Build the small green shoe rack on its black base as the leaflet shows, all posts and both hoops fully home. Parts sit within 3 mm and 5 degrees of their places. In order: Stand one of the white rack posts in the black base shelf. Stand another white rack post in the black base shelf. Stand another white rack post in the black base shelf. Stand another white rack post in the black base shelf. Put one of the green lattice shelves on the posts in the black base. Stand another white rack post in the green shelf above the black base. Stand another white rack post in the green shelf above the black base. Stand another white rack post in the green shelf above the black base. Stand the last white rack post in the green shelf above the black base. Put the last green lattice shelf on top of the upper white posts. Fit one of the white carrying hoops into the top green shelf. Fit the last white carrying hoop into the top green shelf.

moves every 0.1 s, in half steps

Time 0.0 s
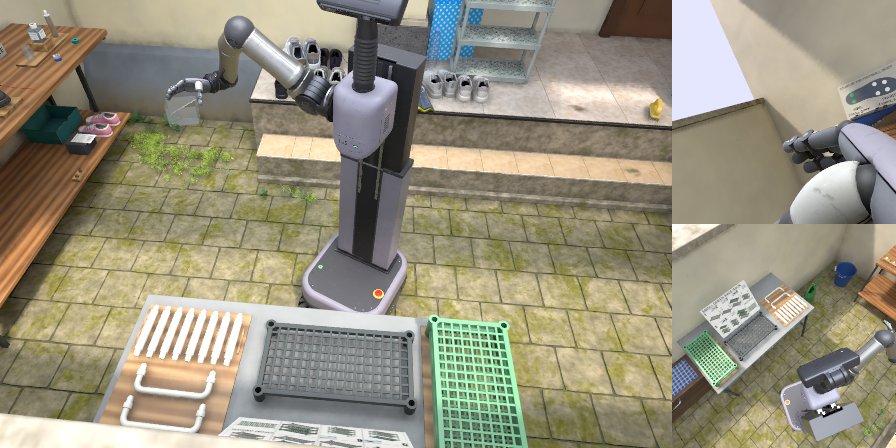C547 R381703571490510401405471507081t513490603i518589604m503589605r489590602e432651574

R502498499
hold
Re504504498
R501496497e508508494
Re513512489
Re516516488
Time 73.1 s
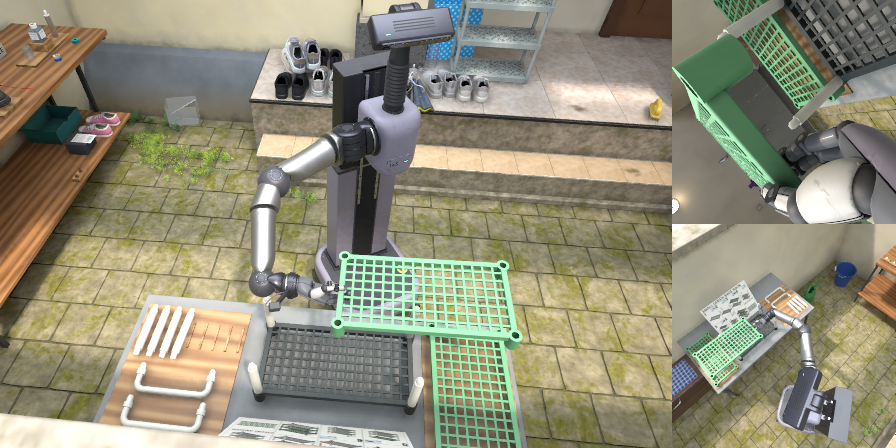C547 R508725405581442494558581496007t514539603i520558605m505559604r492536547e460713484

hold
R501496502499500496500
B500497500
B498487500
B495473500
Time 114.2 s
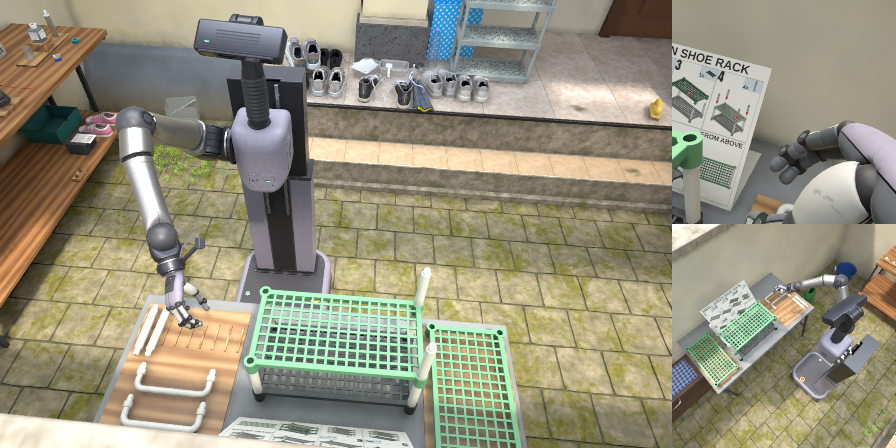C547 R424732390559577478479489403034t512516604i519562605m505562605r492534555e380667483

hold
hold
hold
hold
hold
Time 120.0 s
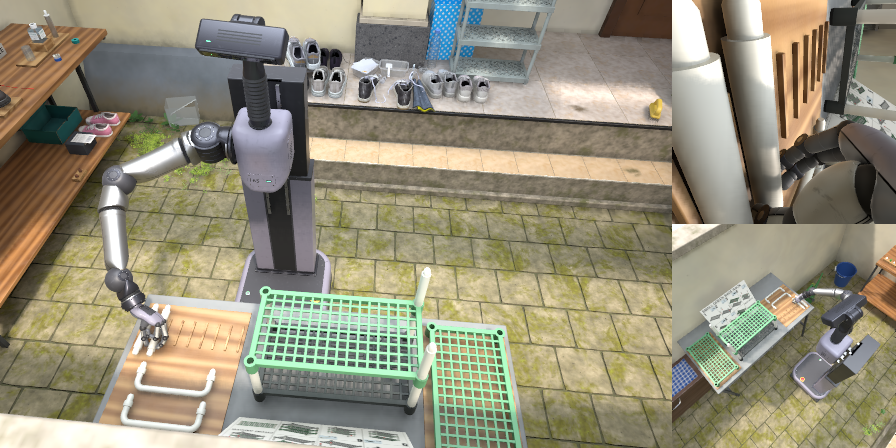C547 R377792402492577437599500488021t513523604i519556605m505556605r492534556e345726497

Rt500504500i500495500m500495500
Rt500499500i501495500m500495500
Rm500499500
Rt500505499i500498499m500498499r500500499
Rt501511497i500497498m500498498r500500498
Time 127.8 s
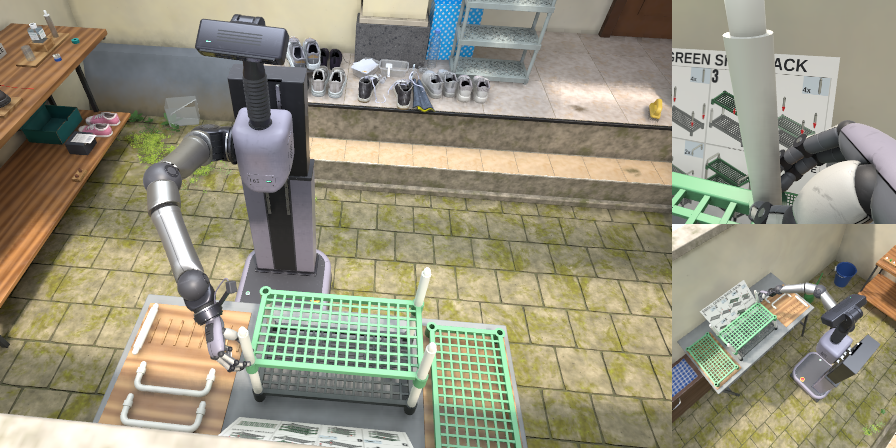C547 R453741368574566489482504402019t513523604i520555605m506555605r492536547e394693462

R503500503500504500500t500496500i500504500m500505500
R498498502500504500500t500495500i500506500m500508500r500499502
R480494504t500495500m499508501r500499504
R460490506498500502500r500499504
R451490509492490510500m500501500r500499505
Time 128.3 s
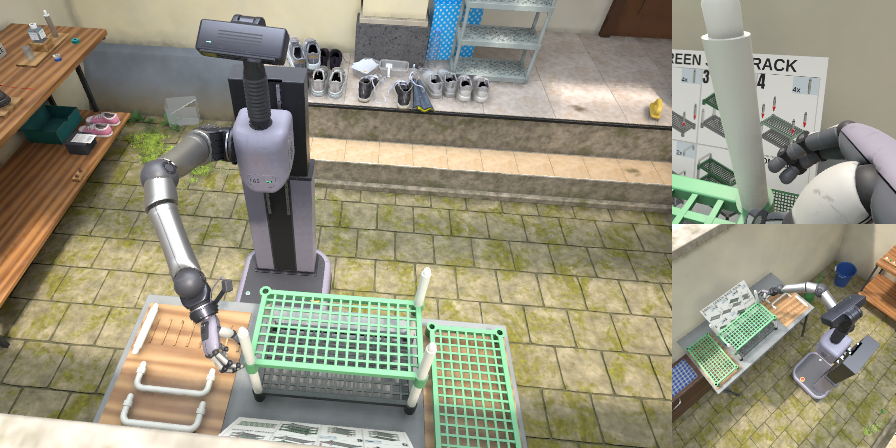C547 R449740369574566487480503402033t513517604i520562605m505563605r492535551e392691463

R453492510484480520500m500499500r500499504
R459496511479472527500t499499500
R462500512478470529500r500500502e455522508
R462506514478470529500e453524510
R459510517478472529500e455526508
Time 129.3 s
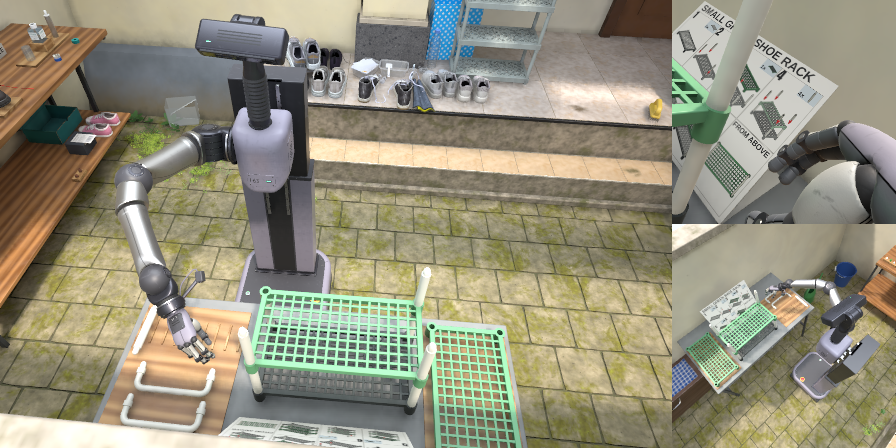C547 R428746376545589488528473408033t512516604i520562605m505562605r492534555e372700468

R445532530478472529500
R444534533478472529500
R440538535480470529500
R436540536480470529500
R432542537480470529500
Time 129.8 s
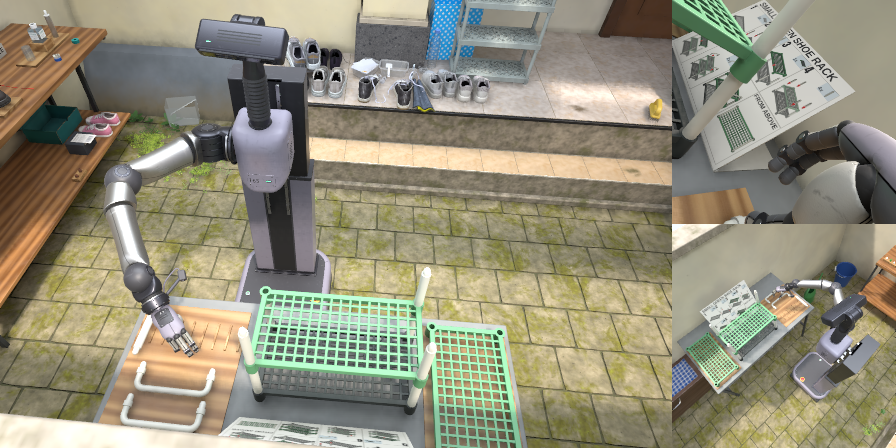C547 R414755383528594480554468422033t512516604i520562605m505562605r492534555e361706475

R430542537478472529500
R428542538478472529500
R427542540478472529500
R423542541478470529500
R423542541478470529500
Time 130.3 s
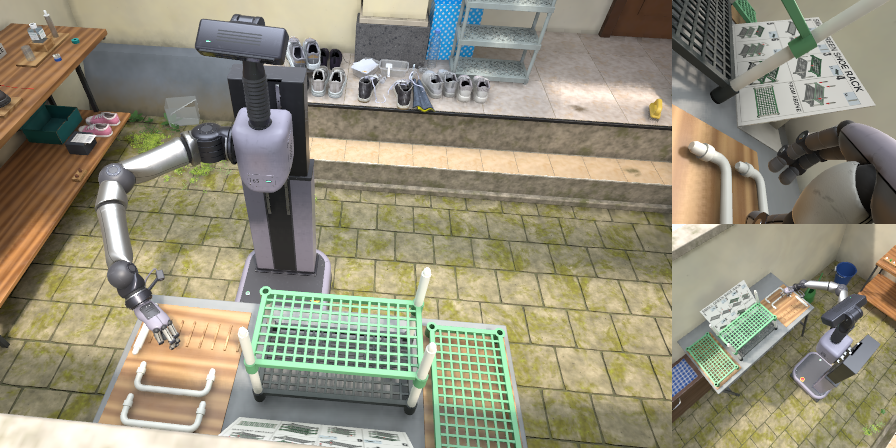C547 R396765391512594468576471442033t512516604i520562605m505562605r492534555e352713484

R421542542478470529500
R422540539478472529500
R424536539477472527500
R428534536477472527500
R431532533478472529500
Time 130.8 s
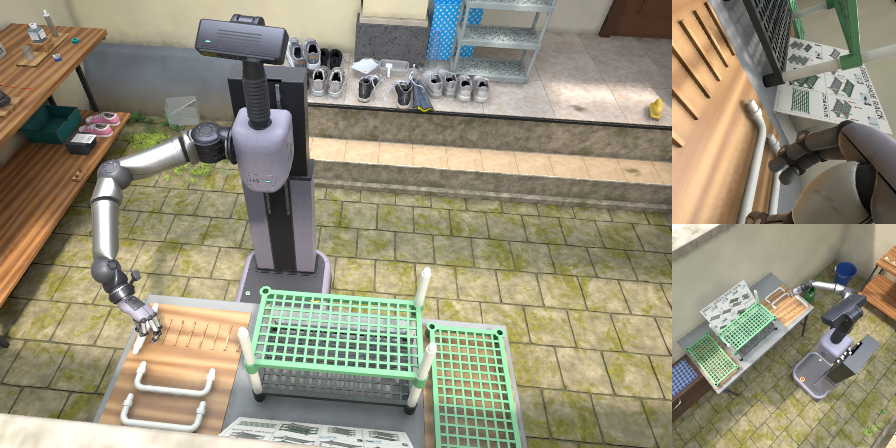C547 R379773399501588453592481465033t512516604i520562605m505562605r492534555e345719495

R439528530478470529500
R446522526478470529500
R461516521478472529500
R475510516477474527500
R488506509484482520500
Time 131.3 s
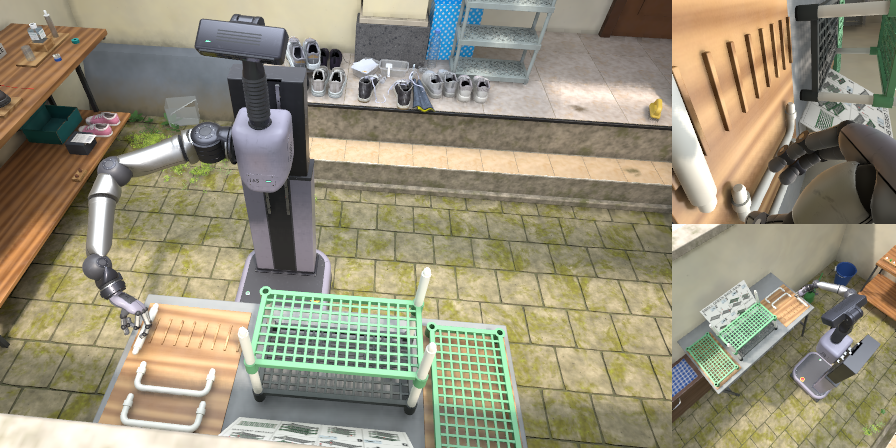C547 R368778403494578438599498488033t512516604i520562605m505562605r492534555e342721501

R495502505
hold
hold
hold
R497520503502502500500t500502500i500499500m500499500
R493540504t501506499i500496499m500497499r500500499
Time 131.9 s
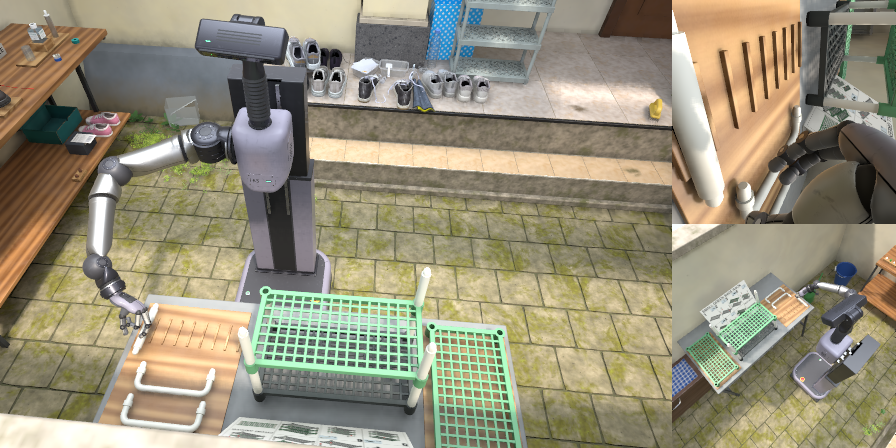C547 R367780403493577437599500489032t512517604i520561605m505562605r492534555e342721502

R493552504t500501500i500499500m500499500r499500500e505526497
R497548503500502500500t500505499i500497499m500497499r500500499
R500542502t500500501i499500500m500499500r500500501
R502534502t500505500i500498500m500498500r500500499
R506528501t500498501i500501501m500501501r500500501
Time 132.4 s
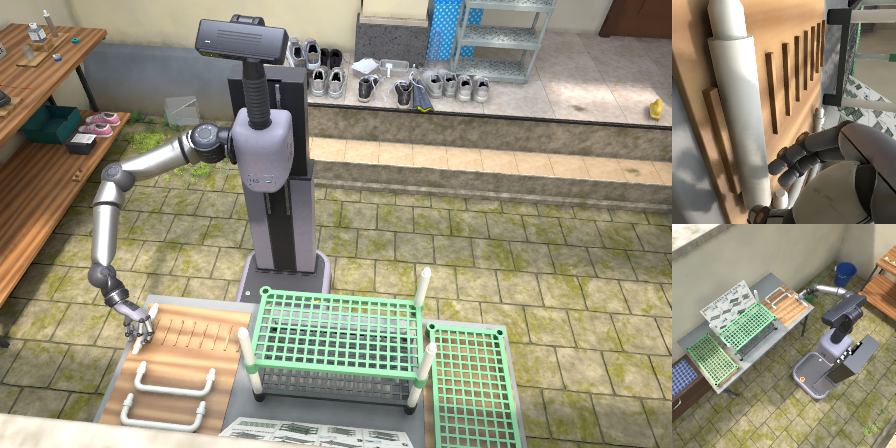C547 R367790404493578437599500488024t513522604i520559605m505559605r491534555e343726500

R511524502
R508514500
hold
Ri501503500
hold
R503502503
hold
Rt500505500i501498501m500495500
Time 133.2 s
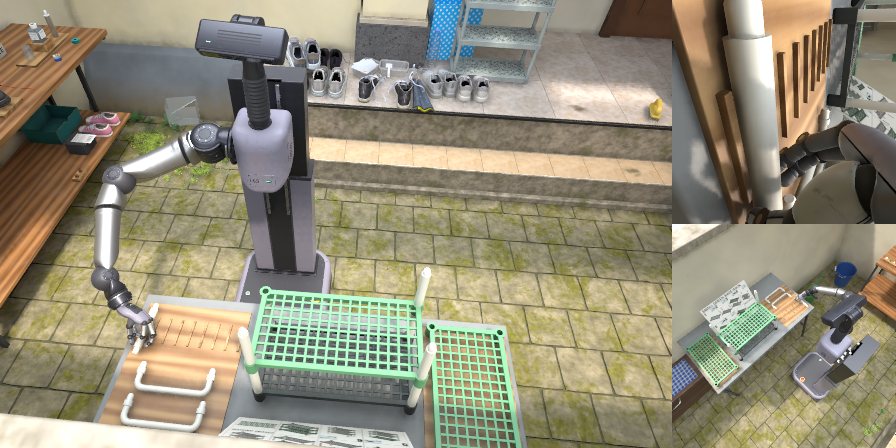C547 R368792403493577437599500488028t513519605i519559605m505560605r492534556e344728499

Rt500506500i501497501
Ri501496500m500494500
Rt500505500i501494500m500494500
Rt500500499i500494500m500499500
Ri500494500
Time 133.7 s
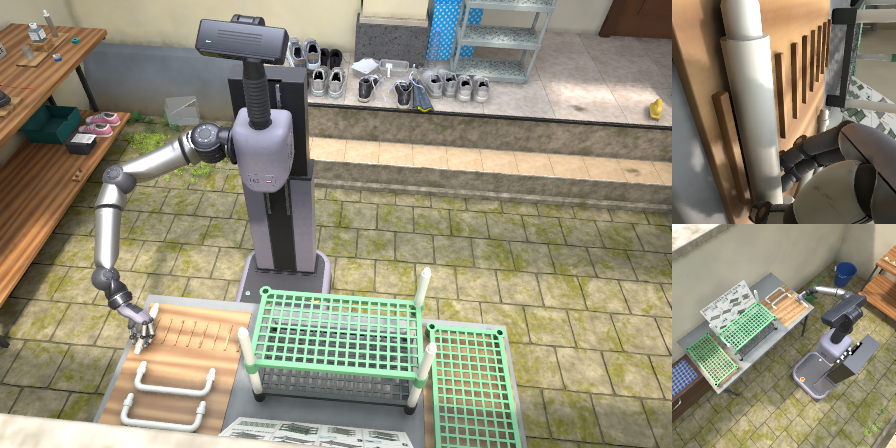C547 R368792403493577437599499488019t513523605i520555606m505554606r492534556e344728499

Rt500505499i500498499m500497499
Rt501510498i500496498m500495498r500500498
Rt501515497i500495498m500493498
Ri500494498r500500497
hold
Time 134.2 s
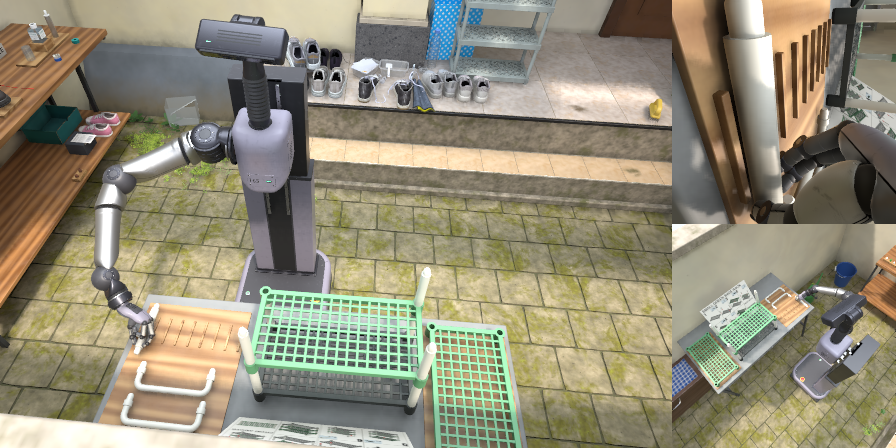C547 R368792403493577437599499488016t512525605i520554606m506553606r492534553e344728499

Ri499493498m499493497r500500498
Rr500500498
hold
Rr500500498
hold
R501500504i500494498r500500498
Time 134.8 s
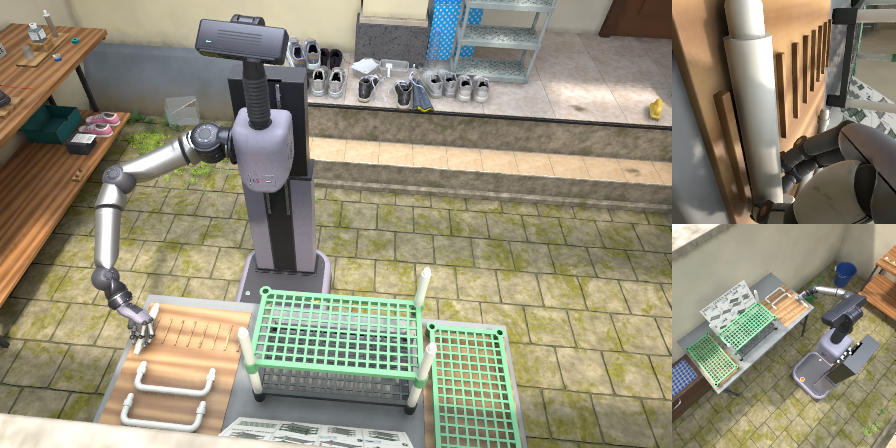C547 R368792403493577437599500488016t512525605i519554605m505553605r492534550e344728499

R500482502
R500464502502500500500r500501498
R504452501509506494500t501511497i500495499m500495498
R508454500517512484500t501509498
R516456499524516477500r500501499
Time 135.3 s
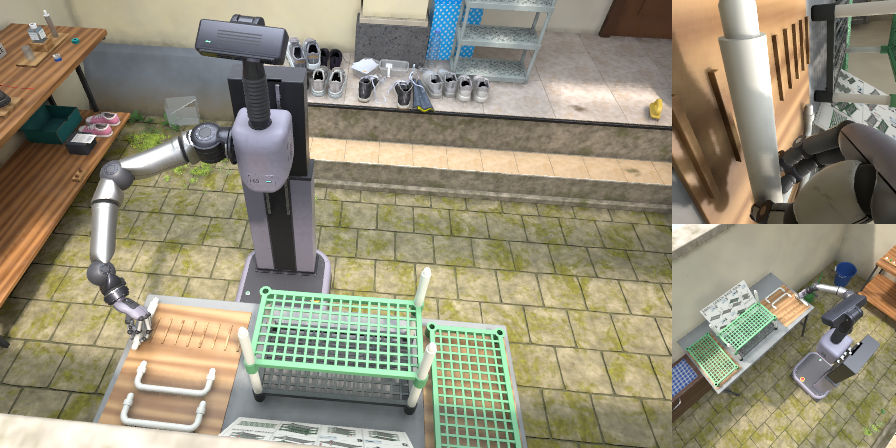C547 R368785404495582442599495484016t512525605i520554606m505553605r492535548e343724500

R524458497527518474500
R534456497529520473500t501510497
R545452499531520471500
R555448500531520471500
R562444501529520471500
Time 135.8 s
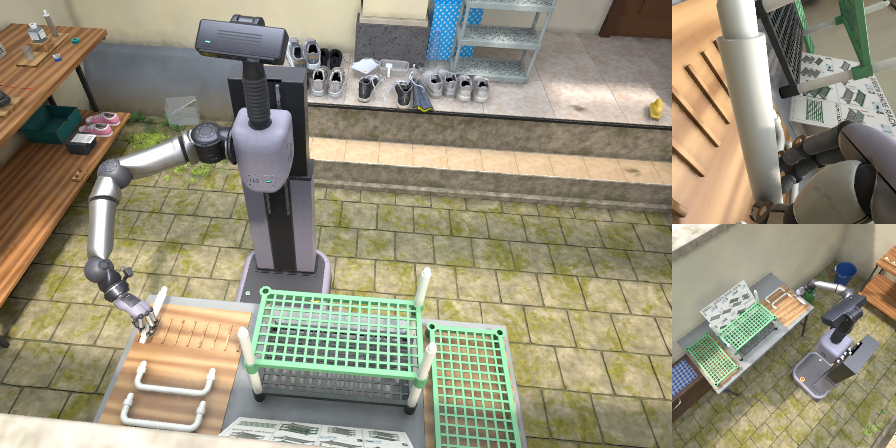C547 R377775404507592462592480466016t512525605i520554606m505553605r492536547e344720497

R570442501529522471500
R576438502529522471500
R583434505529522471500t501511497e506480490
R587432506529522471500t501513496i499494498m500494498
R593430507529522471500
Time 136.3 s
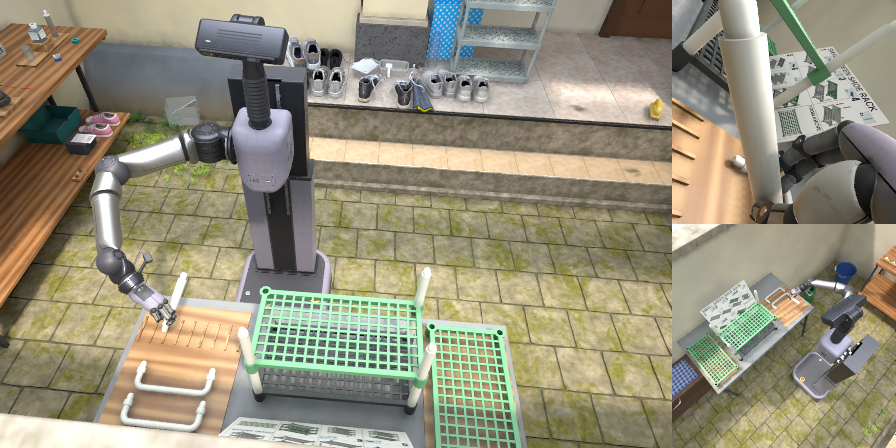C547 R395761405522596481579471446016t512525605i520554606m505553605r492536547e345715494

R598428508529522471500
R601426511529522473500
R603424511529524473500
R603424513529524473500
R605424514527524472500e520458479
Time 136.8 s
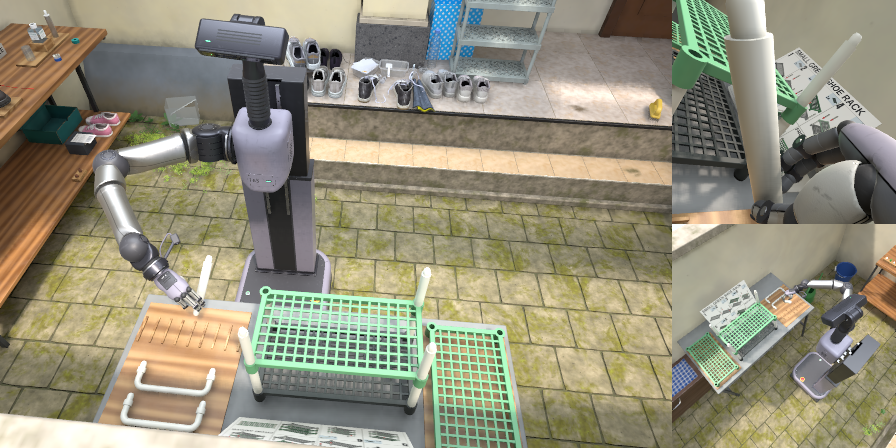C547 R418745408540592496561470427016t512525604i520554605m505553605r492536547e348706490

R603426515527526472500e524454478
R602428517527526474500e528446480
R600430517529526473500e533438481
R596434518527526474500e537432484
R590438518527528474500e542428487
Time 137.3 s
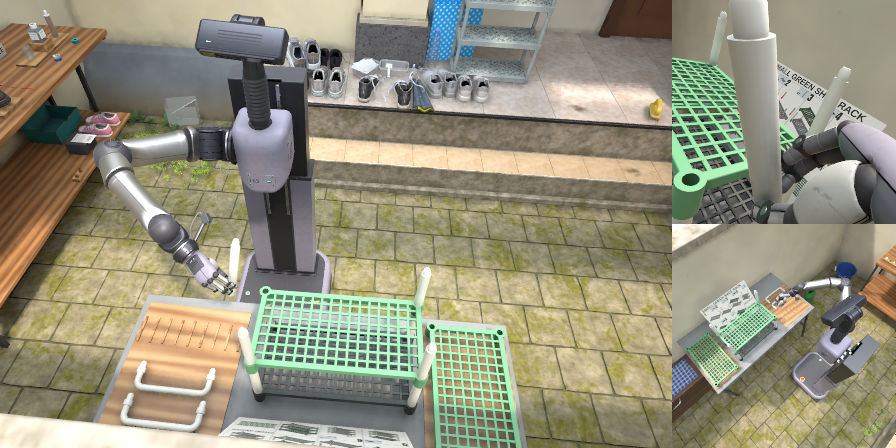C547 R440729411558582505539477411016t512525604i520554605m505553605r492536547e355694485

R581444517528528476500
R573452517528528478500t502511497m500494498
R565460517528528478500t502512497
R552472515528530478500t502509498i499495499m500495498
R539486512526530478500
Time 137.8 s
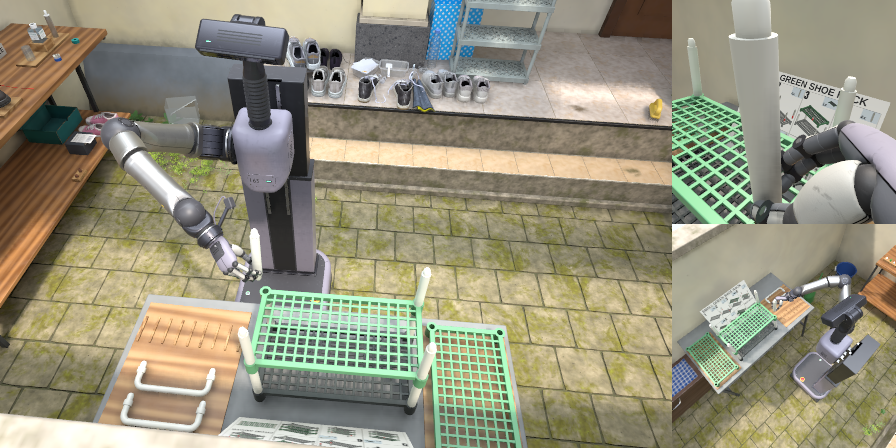C547 R455720415572569506516492402016t513525605i520554606m506553605r492536547e366676485

R522506508521524483500
R511520504514516489500
R502520502
R502510500504504499500
hold
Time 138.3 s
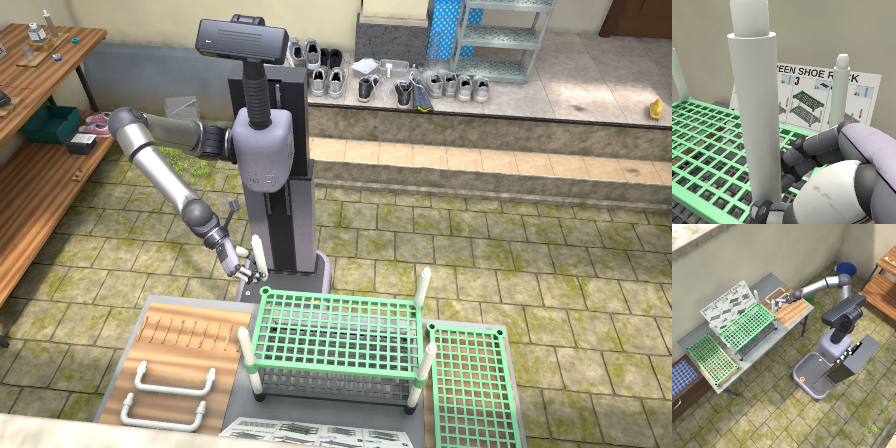C547 R457723415577563505506500400016t513524605i520554606m506553605r492536547e373669486

R502500502
hold
R502502502
R502520502498498500500
R500540502498498502500
R500552500497498503500
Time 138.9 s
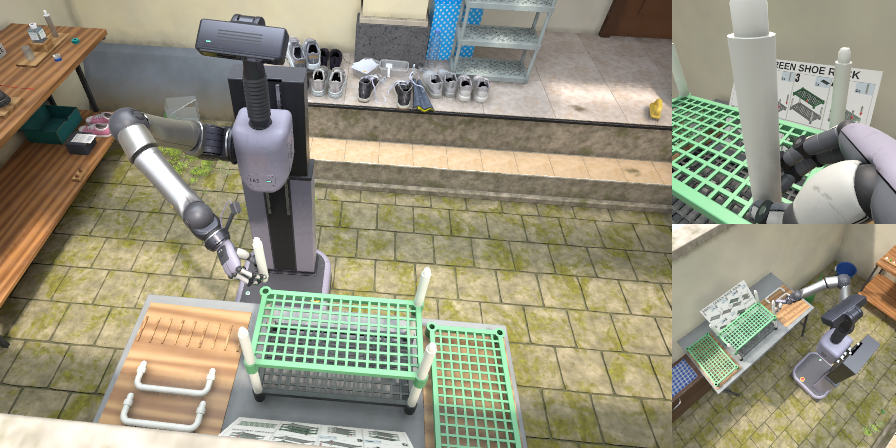C547 R457726415577564505506500400016t513524605i520554606m506553605r492536547e374670485

R500550500497498503500
R500540502
R500532502
R500524502
R502518502
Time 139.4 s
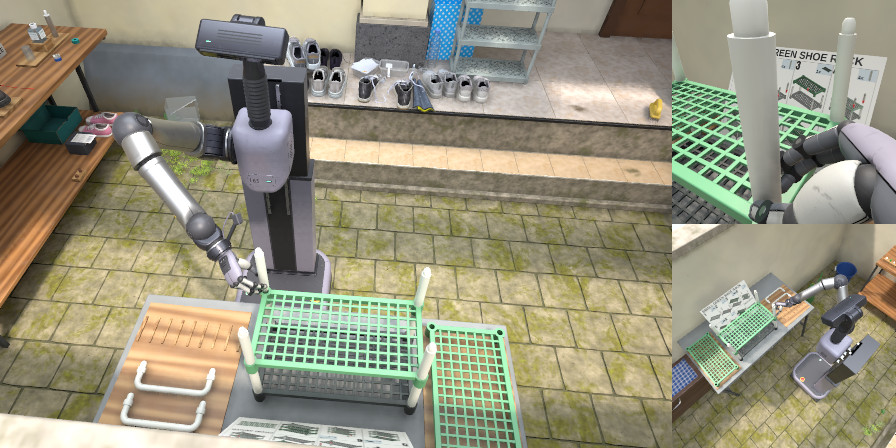C547 R457735415576565505507499400016t513524605i520554606m506553605r492536547e376671482

R502518502
R502520500
R502524500
R502524500
R502516502t500510497
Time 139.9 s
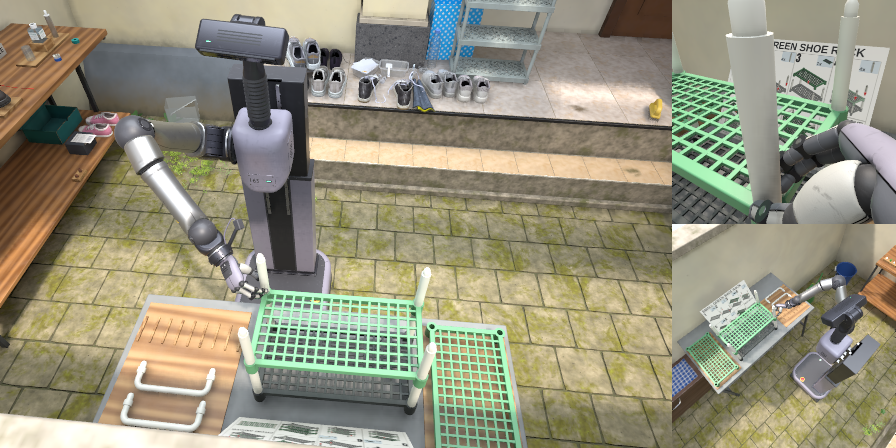C547 R457740415576565505507499400016t513524605i520554606m506553605r492536547e378672480

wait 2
Rt499510497i499494498
Rt499511497
Rt500509498i499495499m500496499
R502502502500502502500t500503500i500498500m500499500
Rt500499500i500501500m500501500
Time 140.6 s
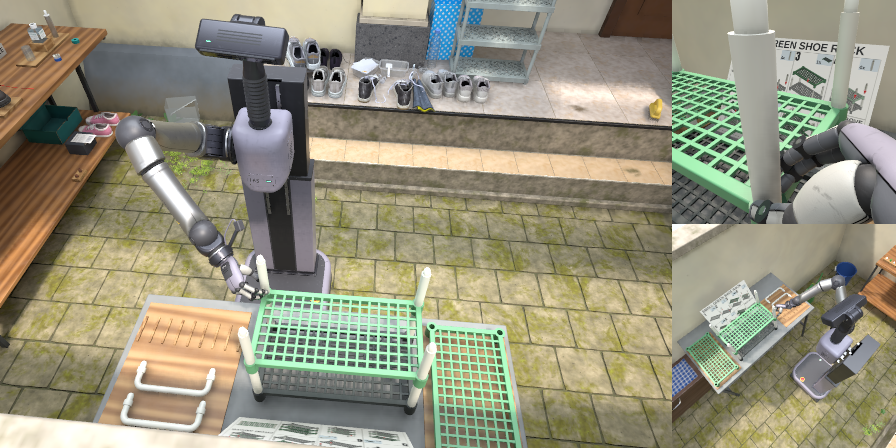C547 R457741415576565504507498400017t514524605i520554606m506553606r492536547e379671480

R502502502500504502500t500498500i500502500m500502500
R502502502500504500500t500497500i500504500m500503500
R502500502500504500500t500496500i500504500m500505500
R498500500500504500500t500494500i500507500m500509500r500499504
R482496500t499495500i500505500m499510500r500498505
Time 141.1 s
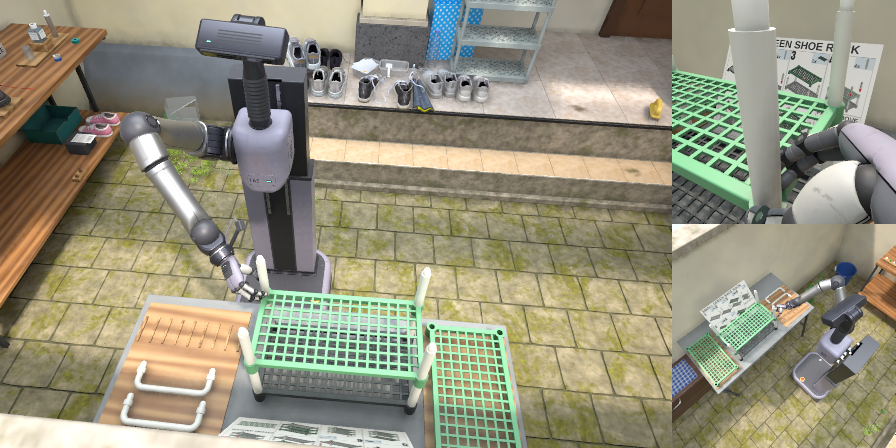C547 R456741415576565502504499400029t513519605i520561606m506559605r492535549e382669480

R463494498502504500500m499509500r500498506
R461496500509512492500i500500499m499504500r500499505
R474500504517520482500m500499500
R488506509520526477500m500497500e511486506
R494514510522530477500e521484502
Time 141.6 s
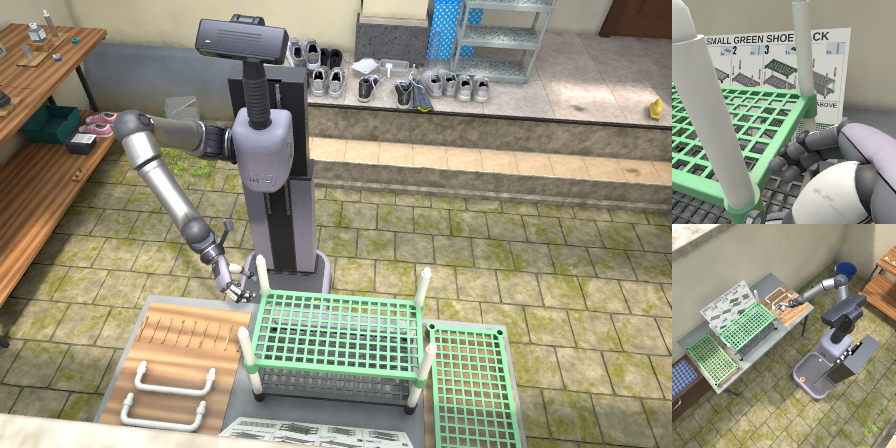C547 R450741415582557498492508401034t513516605i520562605m505563605r492534555e377669483

R495520513522530477500e524486499
R495524515523530475500e520492496
R496528517523530475500e519496494
R498532519524530477500e516500490
R500534520522530477500
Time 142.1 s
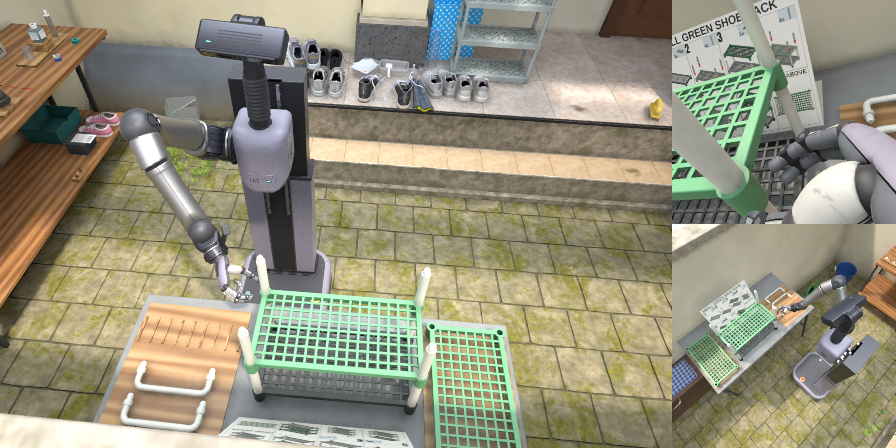C547 R449746418590542486473529408033t513516605i520562605m505562605r492534555e382667482

R500536520522530477500
R501538522521532475500
R501540524521532475500
R503540524519530475500
R505542523521530475500
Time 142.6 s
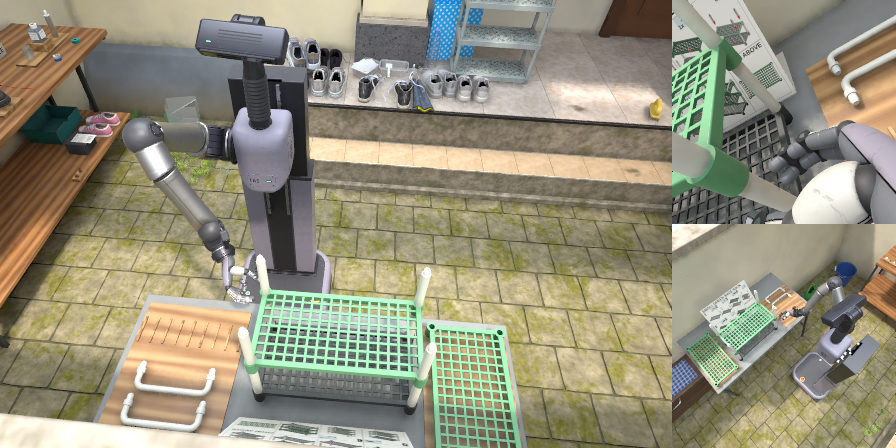C547 R449755423591528470460549423033t513516605i520562605m505562605r492534555e384671477

R509542521521530475500
R509542521521530475500
R510540520519530475500
R510538520519532475500
R510538518519532475500e513538473
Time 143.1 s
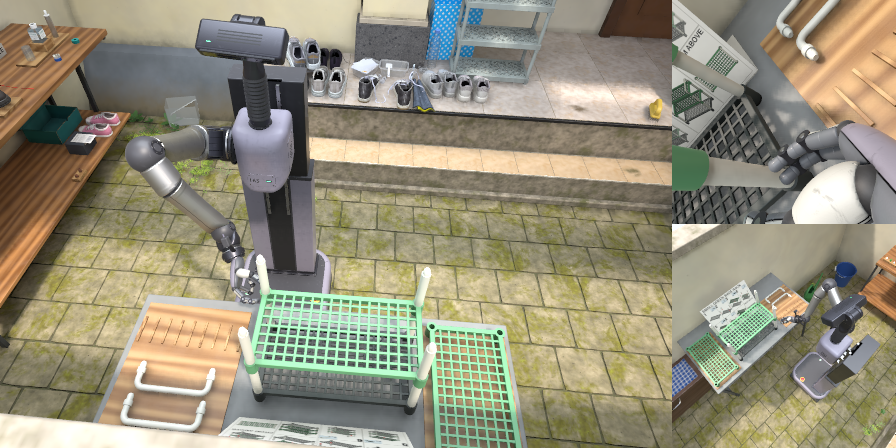C547 R451763426586516452455568442033t513516605i520562605m505562605r492534555e385680471

R512536516519532475500e511540473
R512534516519530475500e509542476
R513532514519530475500
R513530514519530475500
R513526512519532475500
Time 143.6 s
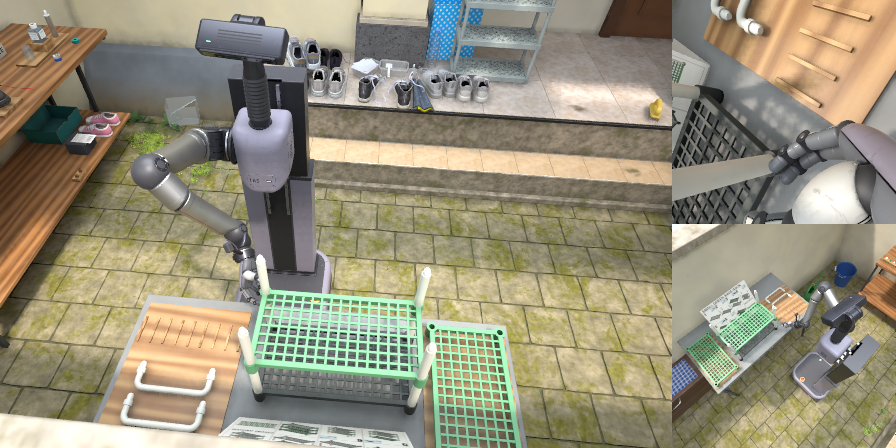C547 R453771429575509435459584464033t513516605i520562605m505562605r492534555e387689465

R512522510519532475500
R512520508519532473500
R510516508519532473500
R510512506519532475500
R509508504517532476500
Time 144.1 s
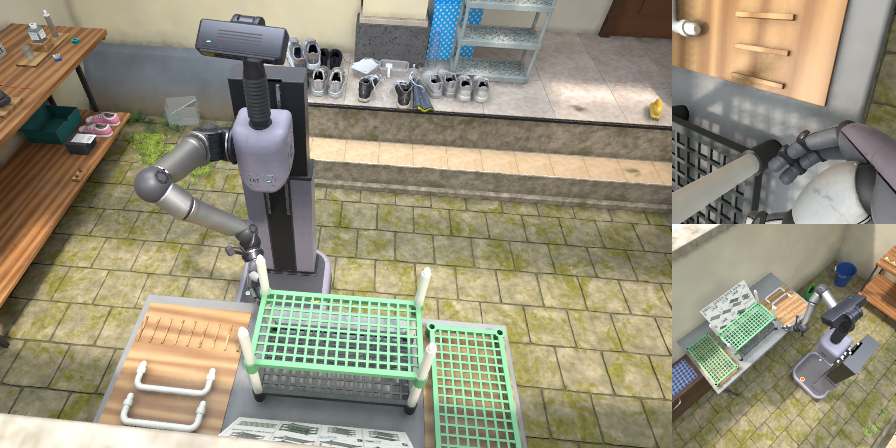C547 R454775430558507419471595487033t513516605i520562605m505562605r492534555e387697463

R507504503516530478500
R505502503511520483500
R502500502506510490500
hold
hold
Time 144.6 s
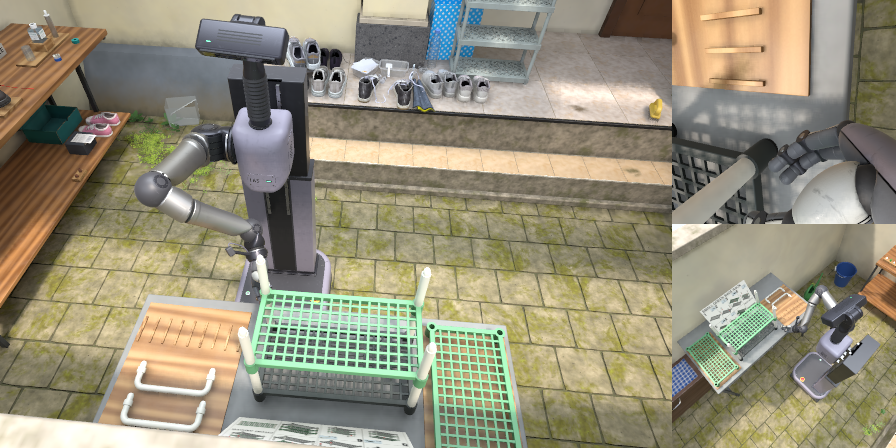C547 R455775430549507413479598496033t513516605i520562605m505562605r492534555e386701462

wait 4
R502500500
hold
hold
hold
B500502500
B499507500
B498514500
B497523500
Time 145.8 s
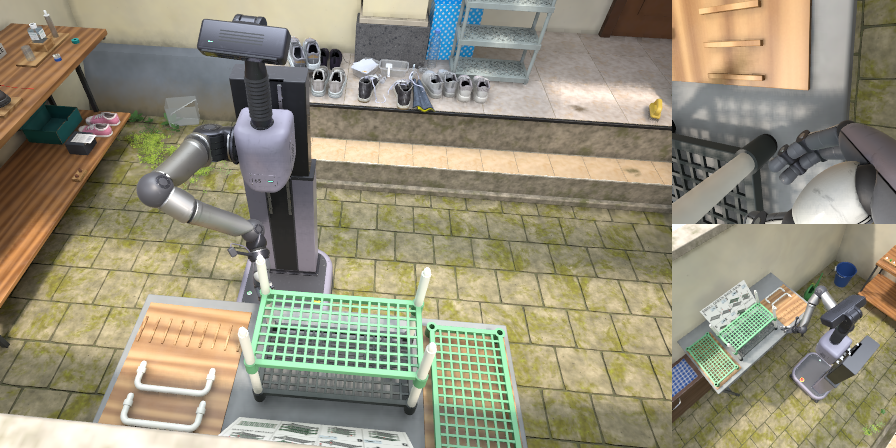C547 R456775430549507413479598496033t513516605i520562605m505562605r492534555e389701462

B497531500
B496538500
B495544501
B494550501
B493555501
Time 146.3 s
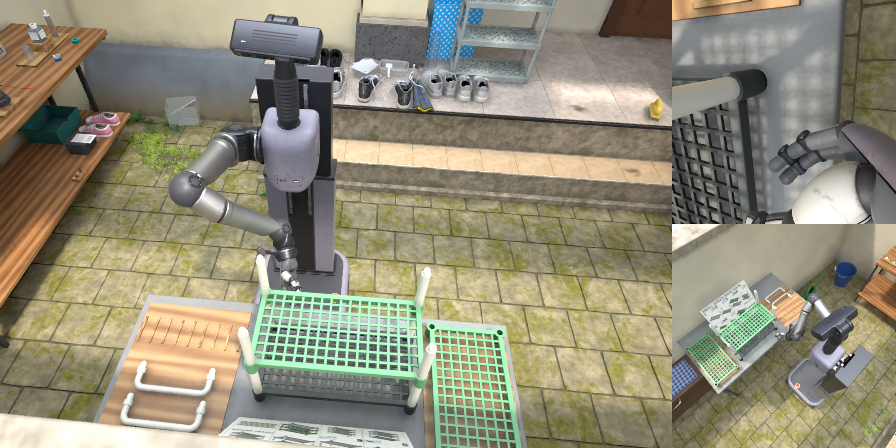C547 R479775431549507413479598496033t513516605i520562605m505562605r492534555e411701463

B493560500
B493564500
B492568501
B491570501
B491572501
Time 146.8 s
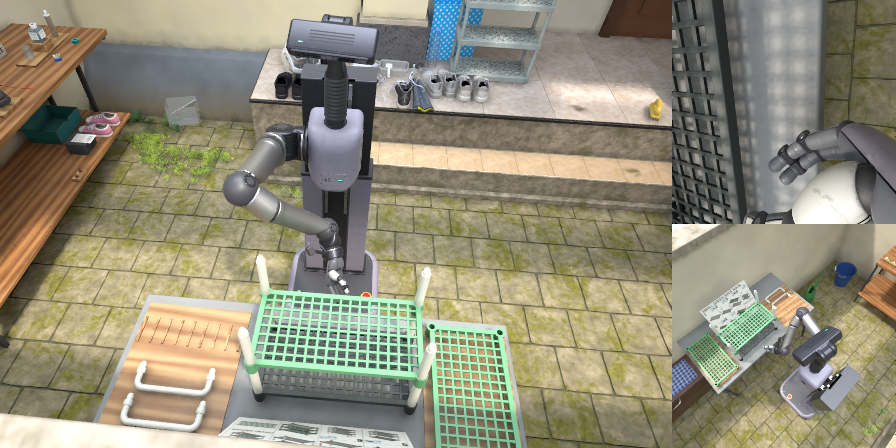C547 R514776432550507413479598496033t513516605i520562605m505562605r492534555e446701464

B492572500
B492572500
B492571501
B492569501
B492566501
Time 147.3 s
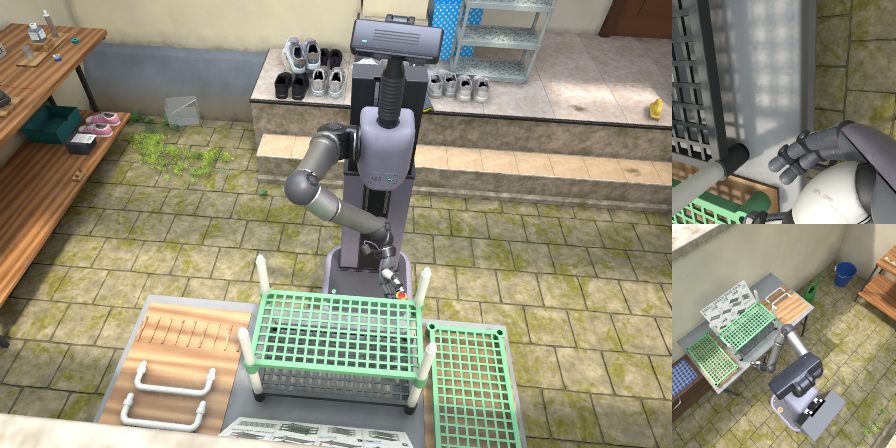C547 R549775434550507413479598496033t513516605i520562605m505562605r492534555e484701466

B492563500
B493558500
B494553500
B495547501
B495541501
